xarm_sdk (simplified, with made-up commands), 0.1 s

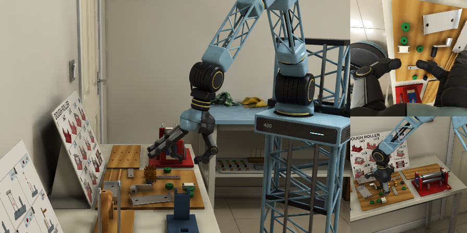R 695 -79 963, 12 -14 -98, 66 -73 18, 34, tips 0 -29 158, 30 122 159, 0 28 161, -30 123 159. Base. Camera 1805 712 1404, -78 -59 -21, -61 79 2
arm.set_servo_cartesian([695.5, -79.0, 962.6, 169.4, 0.5, 41.9])
arm.set_gripper_position(192)
arm.move_thumb(0.0, -29.5, 157.8)
arm.move_index(30.3, 122.1, 159.4)
arm.move_middle(0.0, 28.2, 160.5)
arm.move_ring(-30.3, 122.9, 158.6)
base.move(0.0, 0.0, 0.0)

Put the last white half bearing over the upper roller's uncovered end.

arm.set_servo_cartesian([699.1, -74.8, 926.4, 169.0, 0.3, 41.3])
arm.set_gripper_position(194)
arm.move_thumb(0.0, -29.7, 157.9)
arm.move_index(30.3, 125.1, 156.4)
arm.move_middle(0.0, 28.3, 160.4)
arm.move_ring(-30.3, 125.7, 155.9)
base.move(-0.1, 0.0, 0.0)
